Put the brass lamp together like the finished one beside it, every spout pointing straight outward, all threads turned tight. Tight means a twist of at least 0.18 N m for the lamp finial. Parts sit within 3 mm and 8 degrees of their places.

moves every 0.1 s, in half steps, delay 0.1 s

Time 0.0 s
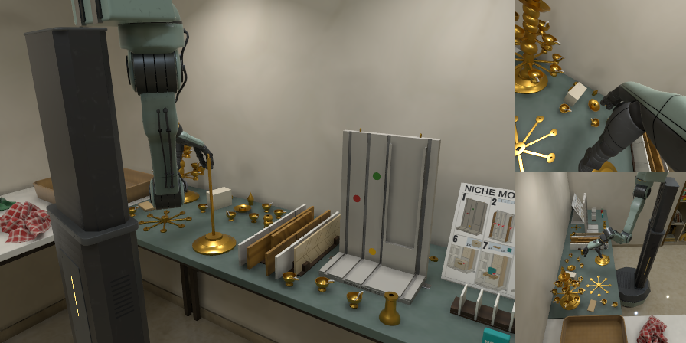C516 R429602636500600500574500567115t519487648i527625649m505626650r484626645e427594544

hold
Rm500498500
Ri497500500m500477498r500488501
Ri495500500m501448482r500451492
Ri493500499m502435455r502429465
Rm502452449r503438437
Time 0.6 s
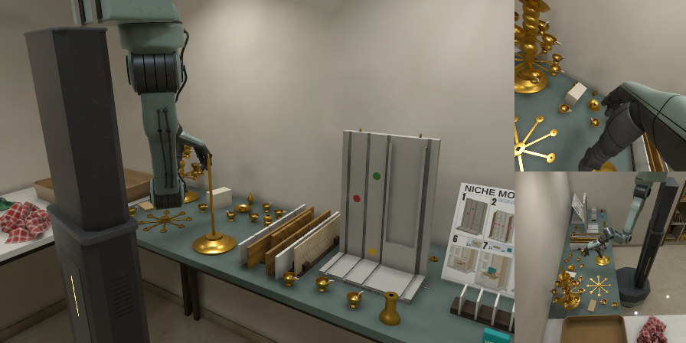C516 R429602636500600500574500567100t519487648i524625649m506587641r483594644e427594544

Rm502478463r503470443
hold
Rm501498492r500500491
Ri499500500m500500494r500500498
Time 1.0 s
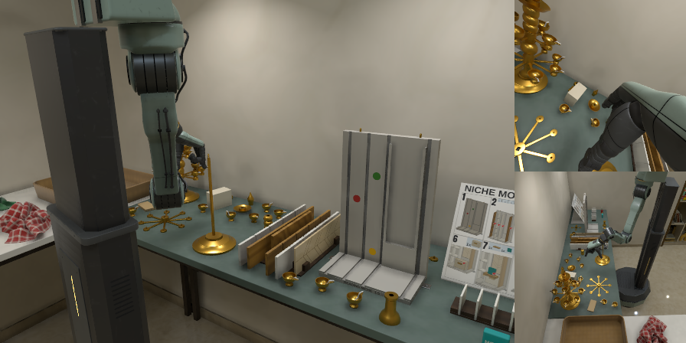C516 R429602636500600500574500567080t520487647i520621650m508553595r486548581e427594544

R510500497t500503501i500497500
R528500491501504502500t500507501i500494500
R554498481502508503500t500510501i500491500
R579498471505510503500t500511501i500491500
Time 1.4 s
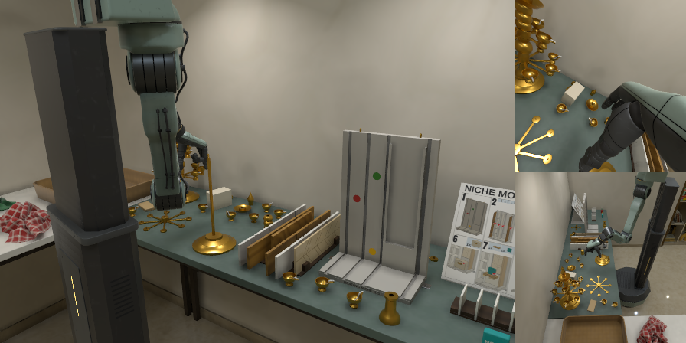C516 R433602635499600501575500566073t520492649i520615650m508553590r486548580e428594543

R599496458507514505500t500511500i500490500
R611496443507516505500t500511500i500489500
R613494434507518505500t500510500i500489500
R610494429508520504500t500510500i500489500
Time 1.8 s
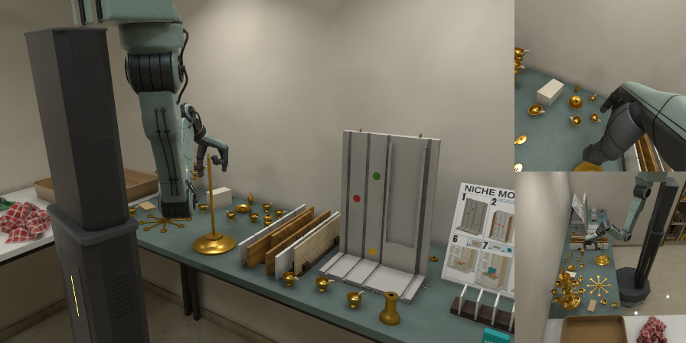C516 R455601625495600506582500557053t520506649i520602650m508553590r486548580e436598535

R607496426508522504500t500510500i500489500
R605496423508522504500t500509500i500495500
R605496420508524504500t500509500i500495500
R602498417507524502500t500502499i500495499
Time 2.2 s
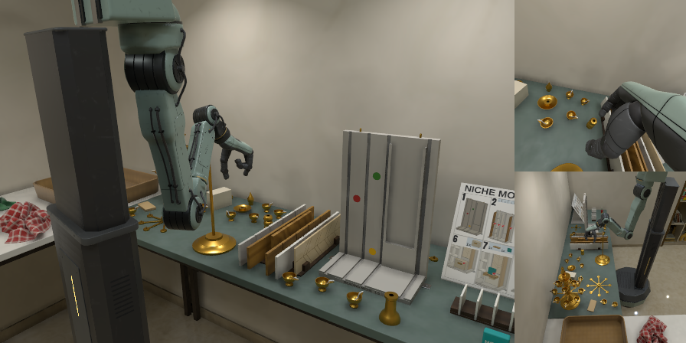C516 R481600606492599515591501541035t520518649i520592650m508553590r486548580e443602519

R600500416508524501500t501514498i502481497m500500497r500501497
R597502419510526503500t499500500i500499500m500499500r501500500
R593506421511526501500t499502501m500500501r500500501
R591510421511526501500t499498501m500500502
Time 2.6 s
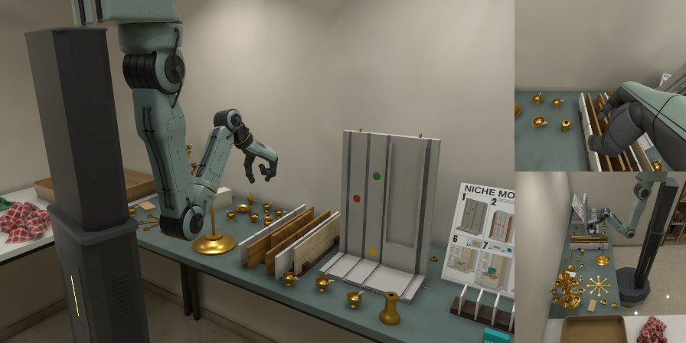C516 R500600590493597523597501526024t520524648i521583649m508552589r487549579e443603511

R588512421511528501500i499503500
R587516419513530500500
R585520418514530499500
R581524416514530499500
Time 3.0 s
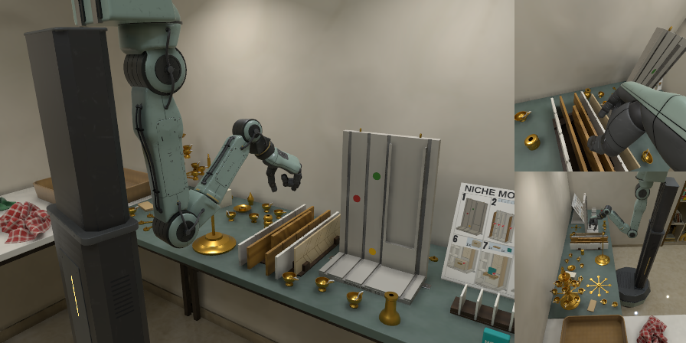C516 R519603572497594534600501505028t519523649i520588650m508552590r486548580e441604504

R578528415515530496500
R576532409516532495500
R573534405518532496500
R570538402519532495500
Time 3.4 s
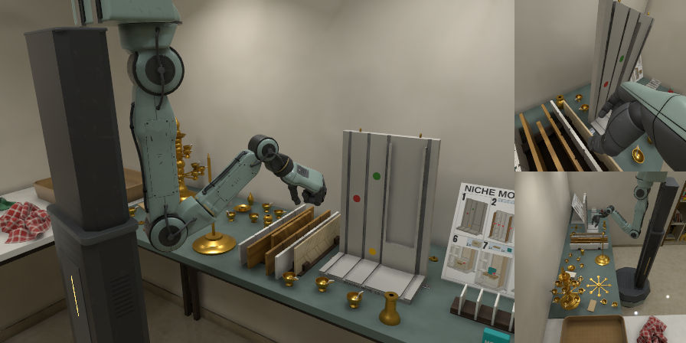C516 R537609553507589545599501483028t519524649i520588650m508552590r486548580e435604500

R566542397519534492500r500500499
R561544393518534491500
R556544390518534491500
R550546389518534491500
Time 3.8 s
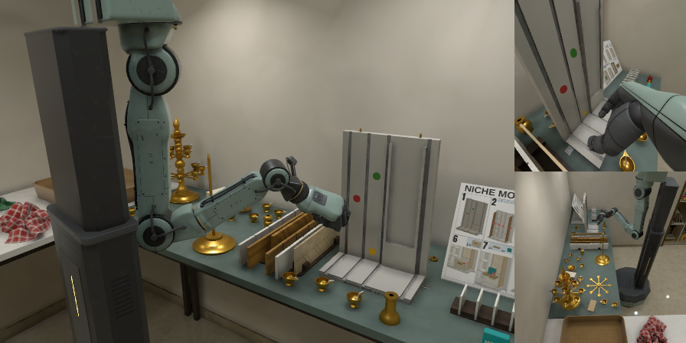C516 R553618527526579556590501457028t519524649i520588650m508552590r486548579e428603501

R546546387517532489500
R544546384517532486500
R541546384516532485500
R535544383514532486500
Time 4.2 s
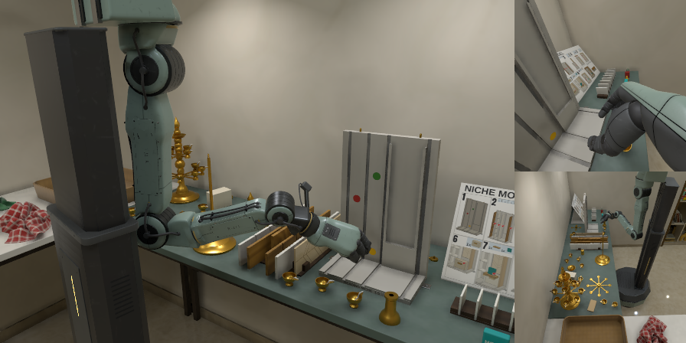C516 R561626505543569558580501440028t519524649i520588650m508552590r486548579e427603503

R532544383514530486500
R527542389512528486500
R523536400509524488500
R517528425507518492500
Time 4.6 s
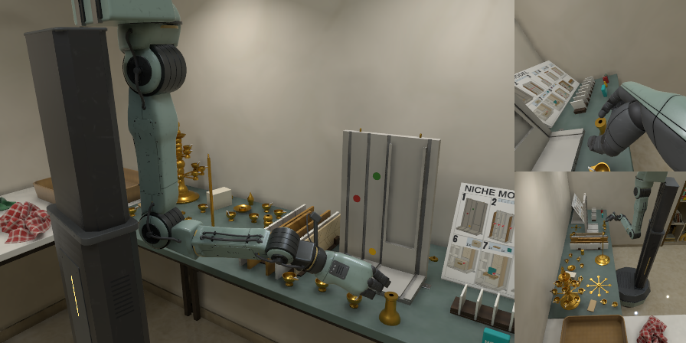C516 R568634480561557554566500425028t519524649i520588650m508552590r486548579e431604504

R512520450505514493500
R506512475
R502506493
hold
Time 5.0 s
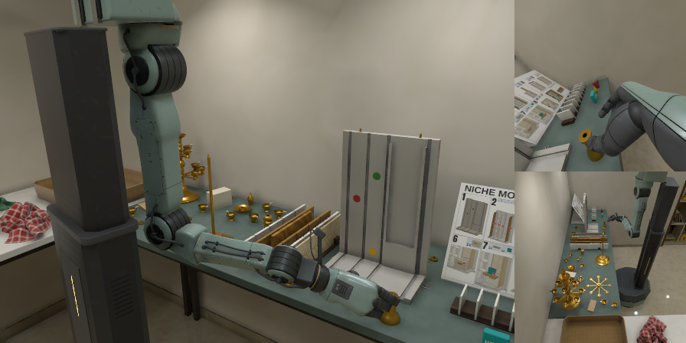C516 R571637470568553551560500420028t519524649i520588650m508552590r486548579e435604502

hold
R507512512
R515524526
R522532531
